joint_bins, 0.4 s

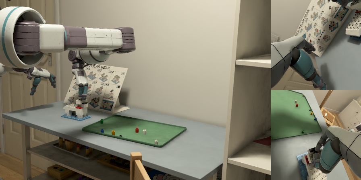R joints 116 32 -104 96 102 -101 -150, 653 -135 115, 11 7 -99, -82 -56 -13, 1, tips 24 42 133, 27 71 135, 8 56 79. L joints 76 52 -67 129 13 -73 40, 679 147 142, 40 26 -88, -84 48 -24, 119, tips 22 14 152, 30 -130 154, 6 -130 154. Torso joints 433. Camera -1048 -1081 567, 92 34 -20, 35 -94 3

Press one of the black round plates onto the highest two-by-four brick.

127 128 128 128 127 128 128 0 128 128 128 128 128 128 128 128 128 128 128 128 128 128 128 128 255 128 128 128 128 128 128 128 128 128 128
